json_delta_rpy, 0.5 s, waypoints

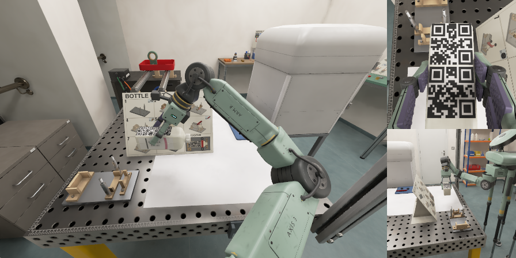R 648 128 204, 0 60 -80, 100 0 0, 57. Base. Head 0 34. Camera 244 0 503, 83 0 -56, 0 -100 0

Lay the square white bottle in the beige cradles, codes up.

{"arm": {"position": {"x": -58.3, "y": 194.6, "z": -10.4}, "rotation": {"roll": 0.3, "pitch": 0.3, "yaw": 3.3}, "grip": 0.37}, "base": {"forward": 0.1, "left": 0.0, "turn_left": 0.0}}
